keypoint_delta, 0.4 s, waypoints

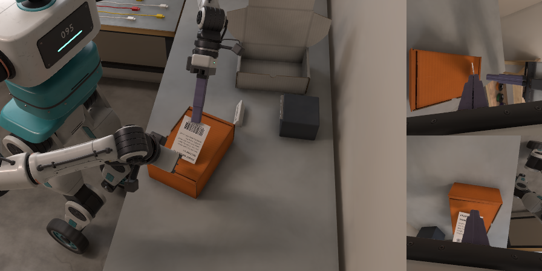R -85 910 640, 24 87 44, -88 0 48, 0. L -17 861 744, -15 74 -65, -17 -67 -72, 0. Base. Camera 1040, 0 78 62, 100 0 0

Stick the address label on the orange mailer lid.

R516495525501500499501500499 L506544529502503503501497497 B500500500
